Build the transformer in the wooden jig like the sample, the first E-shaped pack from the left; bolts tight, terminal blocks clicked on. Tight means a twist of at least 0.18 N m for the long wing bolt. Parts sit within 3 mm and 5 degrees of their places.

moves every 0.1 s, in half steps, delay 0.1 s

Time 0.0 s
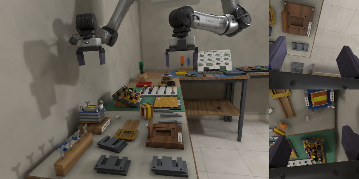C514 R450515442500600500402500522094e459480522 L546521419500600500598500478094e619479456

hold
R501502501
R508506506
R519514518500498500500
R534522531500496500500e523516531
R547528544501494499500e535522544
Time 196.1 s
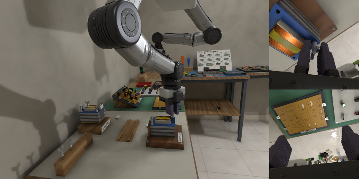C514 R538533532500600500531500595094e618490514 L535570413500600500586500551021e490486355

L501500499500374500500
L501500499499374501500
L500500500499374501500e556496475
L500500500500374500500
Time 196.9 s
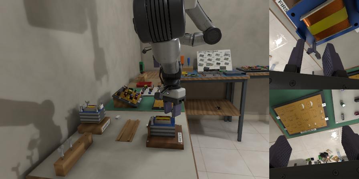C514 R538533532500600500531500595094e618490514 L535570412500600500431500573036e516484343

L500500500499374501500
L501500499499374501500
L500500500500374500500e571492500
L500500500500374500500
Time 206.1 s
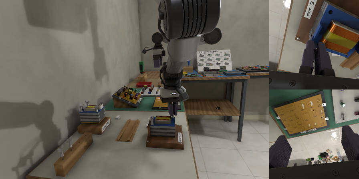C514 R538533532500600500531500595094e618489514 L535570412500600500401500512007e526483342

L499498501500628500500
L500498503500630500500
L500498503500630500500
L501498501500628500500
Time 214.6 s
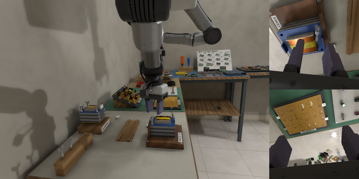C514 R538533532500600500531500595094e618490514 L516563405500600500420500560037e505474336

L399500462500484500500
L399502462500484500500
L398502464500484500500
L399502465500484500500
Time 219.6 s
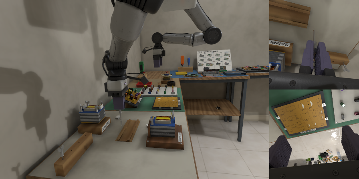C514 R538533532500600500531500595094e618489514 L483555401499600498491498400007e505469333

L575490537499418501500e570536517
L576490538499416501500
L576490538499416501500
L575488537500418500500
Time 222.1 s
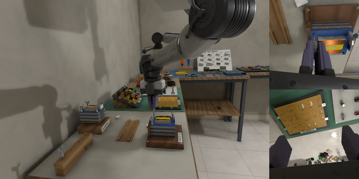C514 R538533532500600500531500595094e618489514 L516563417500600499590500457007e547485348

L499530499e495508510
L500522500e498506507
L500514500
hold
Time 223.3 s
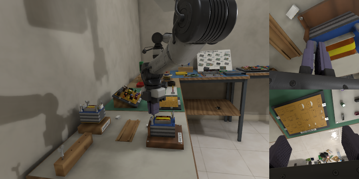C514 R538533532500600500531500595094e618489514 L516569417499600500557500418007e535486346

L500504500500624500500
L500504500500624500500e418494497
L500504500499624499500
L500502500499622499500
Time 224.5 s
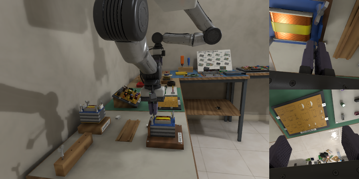C514 R538533532500600500531500595094e618490514 L516570417500600501408500538007e493482349

L500502500500622500500
L500502500500622500500
L501502499499624501500e440492547
L501502499497624500500
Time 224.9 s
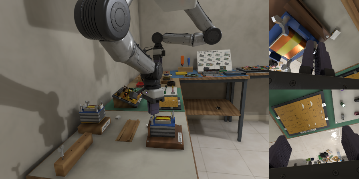C514 R538533532500600500531500595094e618490514 L516570417501600501458499591007e481481355

L501502499497624500500
L501502499500622500500e466498534
L501502499499622499500e490500512
L501502499499622499500e501502501
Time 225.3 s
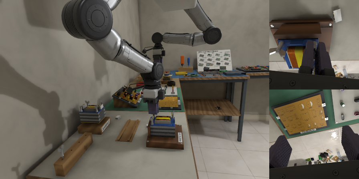C514 R538533532500600500531500595094e618489514 L516570417500600500551500586007e470479365

L501502499499622499500e501502501
L501502499500622500500e498502504
L501502499500614500500
L501502499500576500500e479498525
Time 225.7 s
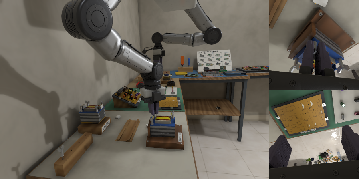C514 R538533532500600500531500595094e618489514 L516570417500600500598500518007e470480365

hold
hold
hold
L500502500499450499529
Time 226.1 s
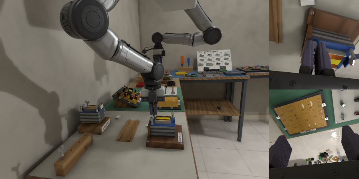C514 R538533532500600500531500595094e618490514 L516570417500600500599500485007e468479368

L500502500500400500500
L500502500500374500500
L500502500500372500500
L500502500500370500500
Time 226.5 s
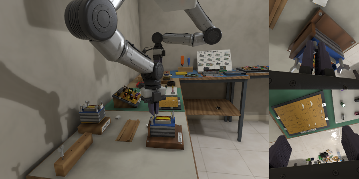C514 R538533532500600500531500595094e618490514 L516570417500600500593500537008e475480360

L501500499500370500500
L501500499501372501500
L500500500501374501500
L500500500500374500500
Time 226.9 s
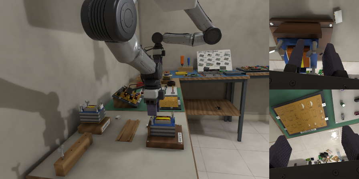C514 R538533532500600500531500595094e618490514 L516570417500600500537500593036e488482352

L500500500500374500500
L500500500500374500500
L500500500500374500500
L500500500500374500500
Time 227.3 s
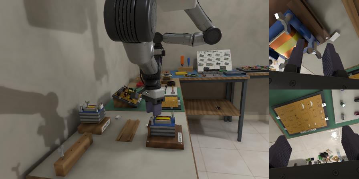C514 R538533532500600500531500595094e618490514 L516570417500600500441500581036e501484347

L500500500499374501500
L500500500499374501500e562506494
L501500501500374500500
L500500500500374500500
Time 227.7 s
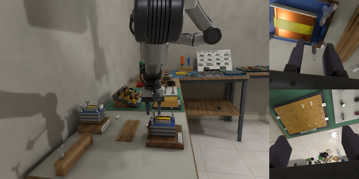C514 R538533532500600500531500595094e618490514 L516570417500600500400500505036e514485345

L500500500500374500500
L500500500500374500500
L500500500500374503500
L501500501499374501500
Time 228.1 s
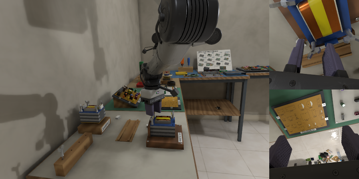C514 R538533532500600500531500595094e618489514 L516570417501600500434501425036e530486345

L501500501500374500500e595506532
L499500501500376500500
L500500500499376501500
L501500501499374501500
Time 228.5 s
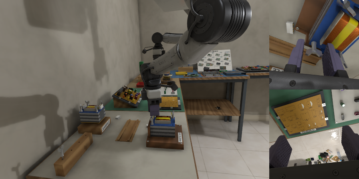C514 R538533532500600500531500595094e618490514 L515570417501600500518500402036e550487352

L501500501500374500474e603498582
L499500501501374501500
L500500500499392501500e577496589
L501500501499474501500
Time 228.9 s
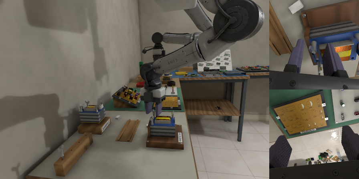C514 R538533532500600500531500595094e618489514 L516570417501600500582500443036e571487369

L499500501499566501500
L494500497500618500500e409504402
L499500499500628500500
L500500500500630500500
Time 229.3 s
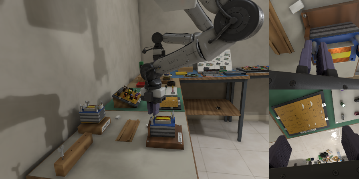C514 R538533532500600500531500595094e618489514 L516570417500600500583500445013e566487364

L500500500500630500500e386496431
L500500500501630499497
L500500500501630499500
L500500500500628500500
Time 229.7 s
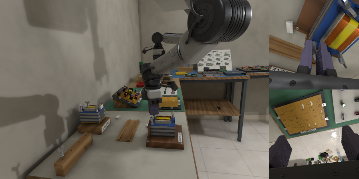C514 R538533532500600500531500595094e618489514 L516570417500600500497500400012e544487350

L500500500500628500500
L500500500500628500500
L500500500500628500500
L500500500500628500500
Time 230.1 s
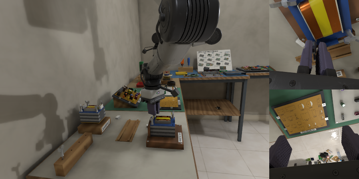C514 R538533532500600500531500595094e618489514 L516570417500600500420500440011e526486345

L500498500499628499500
L500498500500628500500
L500498500500628500500
L500500500500626500500e429494514
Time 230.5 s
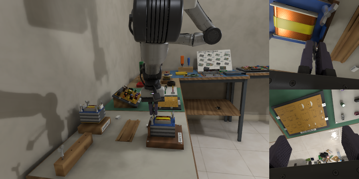C514 R538533532500600500531500595094e618489514 L516570417500600500401500515010e510484345

L500500500500626500500
L500500500500628500500
L500500500500628500500
L500500500500628500500
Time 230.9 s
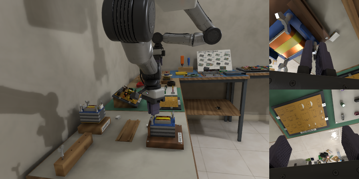C514 R538533532500600500531500595094e618490514 L516570417500600500460500592011e497483348

L500500500500626500500
L500500500500626500500
L500498500500628500500
L500498500500628500500
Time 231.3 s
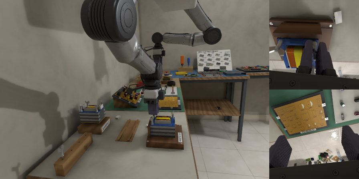C514 R538533532500600500531500595094e618490514 L516570417500600500546500589010e485482353

L500498500500628500500e436490549
L500498500500626500500
L500500500500618500500
L500500500500578500500
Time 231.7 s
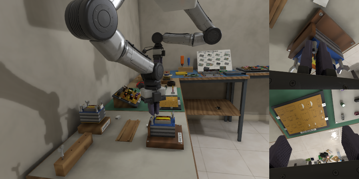C514 R538533532500600500531500595094e618490514 L516570417500600500596500529011e472480363

hold
hold
hold
L500498500500450500527
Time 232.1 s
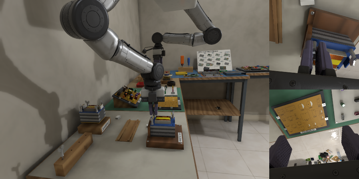C514 R538533532500600500531500595094e618490514 L516570417500600500599500484010e468479368

L500498500500400500500
L500500500500376500500
L500500500500374500500
L500500500500374500500
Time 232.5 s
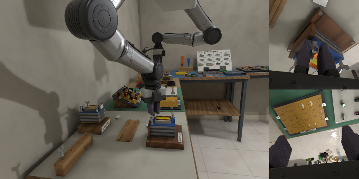C514 R538533532500600500531500595094e618490514 L516570417500600500596500529017e476480360

L501500499500374500500
L500500500501374501500
L500500500501374501500
L500500500500374500500
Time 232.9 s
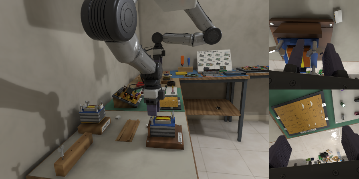C514 R538533532500600500531500595094e618490514 L516570417500600500527500596037e488482352

L500500500500374500500
L500500500500374500500
L500500500500374500500
L500500500500374500500e556506489
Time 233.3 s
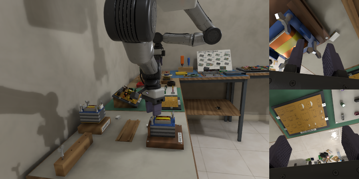C514 R538533532500600500531500595094e618490514 L516570417500600500451500587037e501483347

L500500500499374501500
L500500500499374501500
L501500501500374500500
L501500501500374500500
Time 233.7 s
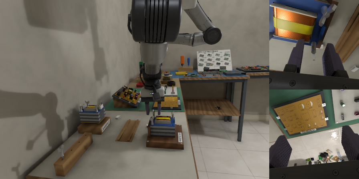C514 R538533532500600500531500595094e618489514 L516570417500600500400500504037e513485345

L500500500500374500500
L500500500500376500500
L500500500501374501500
L501500501499374501500
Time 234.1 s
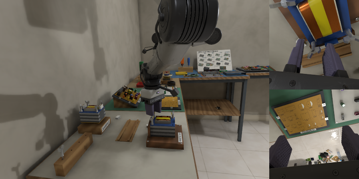C514 R538533532500600500531500595094e618489514 L516570417501600500434501425037e530486345

L501500501499374501500e595506532
L499500501500374500500
L497500500500374500500
L501500501500376500500
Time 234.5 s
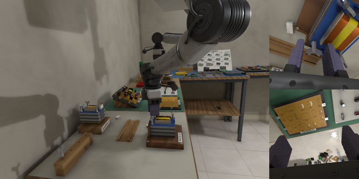C514 R538533532500600500531500595094e618490514 L516570417500600500507500400037e549487352

L503500503499376501473e603500582
L501500501499374501500
L500500500499390501500
L500500500500474500500e519500521
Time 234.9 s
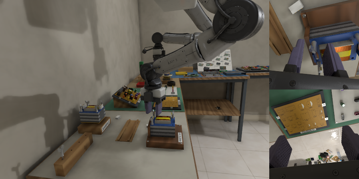C514 R538533532500600500531500595094e618489514 L516570417500600500582500443037e570487368

L499500501501566501500
L493500496500618503500
L499500499500628500500e394500407
L500500500500630500500
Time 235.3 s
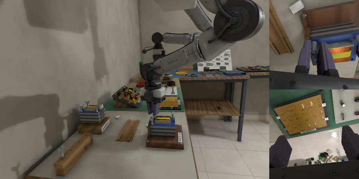C514 R538533532500600500531500595094e618490514 L516570417500600500577500436010e567487364

L500500500500630500500
L500500500500628500500
L500500500500630500500e388496456
L500500500500628500500
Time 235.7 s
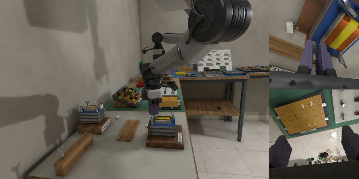C514 R538533532500600500531500595094e618489514 L516570417500600500508500400011e545487350

L500500500500628500500
L500500500500628500500
L500500500499628499500
L500500500499628499500
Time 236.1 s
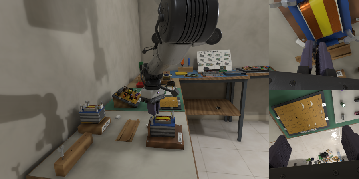C514 R538533532500600500531500595094e618490514 L516570417500600500420500440011e525486345

L500500500500628500500
L500498500500628500500
L500498500500626500500
L500500500500626500500
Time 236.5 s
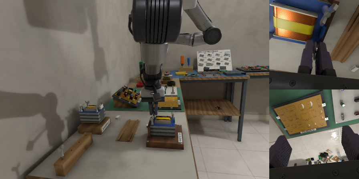C514 R538533532500600500531500595094e618490514 L516570417500600500401500515010e510485345

L500500500500626500500e431492517
L500498500500628500500
L500498500500628500500
L500498500500626500500
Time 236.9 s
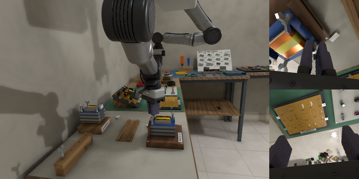C514 R538533532500600500531500595094e618490514 L516570417500600500460500592011e497483348

L500500500500626500500
L501500499500626500500
L501500499500628500500
L500500500500628500500
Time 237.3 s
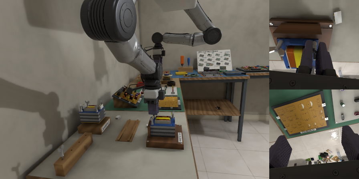C514 R538533532500600500531500595094e618490514 L516570417500600500546500589010e485482354

L500500500500626500500
L500498500500626500500
L500498500500618500500e437490561
L500498500499578499500
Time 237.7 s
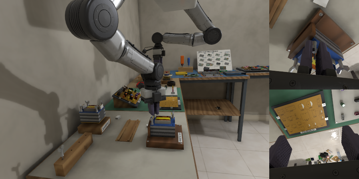C514 R538533532500600500531500595094e618490514 L516570417500600500598500519011e473480362

hold
hold
hold
L500500500500450500527
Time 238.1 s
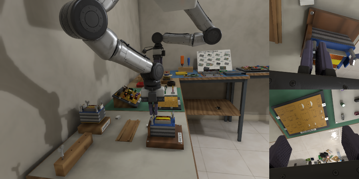C514 R538533532500600500531500595094e618490514 L516570417500600500599500484010e467479368

L500500500500400500500
L500500500500374500500
L500500500500374500500
L500500500499374501500
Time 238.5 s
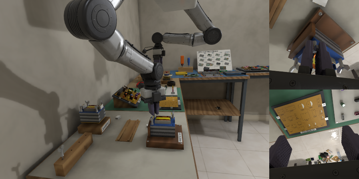C514 R538533532500600500531500595094e618490514 L516570417501600500592499539013e475480360

L501500499499374501500
L500500500501374501500
L500500500501374501500
L500500500500374500500
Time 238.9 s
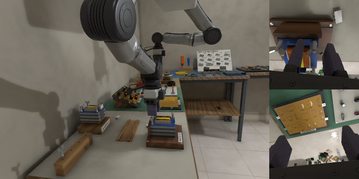C514 R538533532500600500531500595094e618490514 L516570417500600500527500596037e488482352

L500500500500374500500
L500500500500374500500
L500500500500374500500
L500500500500374500500
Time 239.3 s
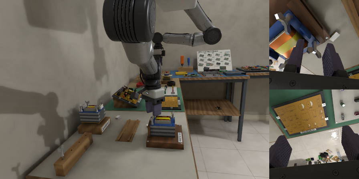C514 R538533532500600500531500595094e618490514 L516570417500600500442500581037e500484347

L500500500499374501500
L500500500499374501500
L501500501500374500500e565506497
L500500500500374500500
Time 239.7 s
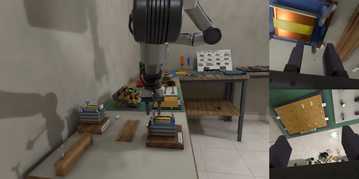C514 R538533532500600500531500595094e618490514 L516570417500600500400500505037e514485345

L500500500500374500500
L501500501500374500500
L501500501500374500500
L500500500499374501500
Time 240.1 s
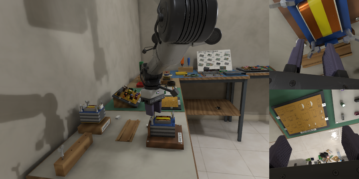C514 R538533532500600500531500595094e618490514 L516570417501600500434501425037e529486345

L500500500499374501500e595504532
L501500501500374500500
L499500501501374501500
L500500500499374501500
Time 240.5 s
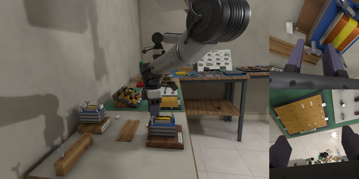C514 R538533532500600500531500595094e618489514 L516570417501600500507500400037e549487352

L501500501499374501464e602502580
L500500503499376501500
L500500500500392500500
L500500500500472500500
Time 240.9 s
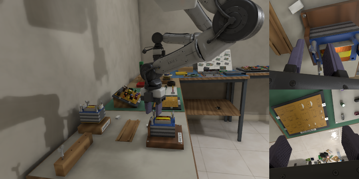C514 R538533532500600500531500595094e618490514 L516570417500600500588500453037e570487368

L499500501500560503500e455502446
L494498497500610503500
L499498499500620500500
L501500501500624497500
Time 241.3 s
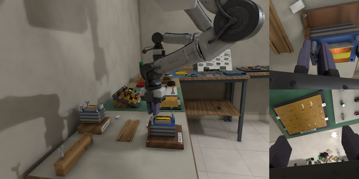C514 R538533532500600500531500595094e618490514 L515570417499600500578501438011e566487364

L501500501499624499500e389496434
L501500501500622500500
L501500499500620500500
L501500499500620500500
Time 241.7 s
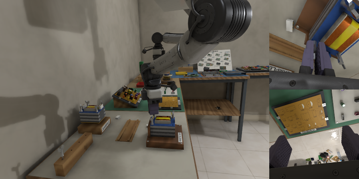C514 R538533532499600500531500595094e618489514 L515570417500600500503500400007e545487350

L501500499499620499500
L501500499499620499500
L501500499499620499500
L501500499499622499500
